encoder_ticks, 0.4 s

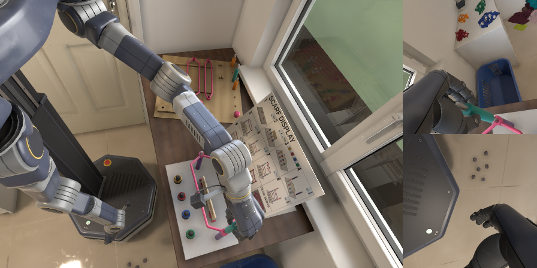R joints 68 1 -66 17 -13 -38 30, 66 -225 463, -81 12 -58, 50 -38 -78, 96, tips 15 -12 123, 21 106 124, 4 106 125, -13 107 122, -28 104 102. L joints -29 75 -48 34 45 -62 4, 564 -259 1015, -1 0 -100, -64 76 1, 12, tips 15 -33 124, 21 -60 125, 4 -60 125, -12 -54 122, -28 -56 109. Torso joints 636. Base. Camera 407 -376 1656, 6 52 -85, 99 8 12
2823,2055,1298,2244,1898,1615,2394,96,15,-12,123,21,106,124,4,106,125,-13,107,122,-28,104,102,1721,2905,1499,2430,2559,1344,2094,12,15,-33,124,21,-60,125,4,-60,125,-12,-54,122,-28,-56,109,636,0,0,2048

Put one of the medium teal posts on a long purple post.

2823,2055,1298,2244,1898,1616,2394,96,15,-12,123,21,106,124,4,106,125,-13,107,122,-28,104,102,1714,2888,1498,2417,2552,1372,2090,0,15,-41,122,20,-55,124,4,-56,124,-12,-55,122,-28,-57,109,636,0,0,2048
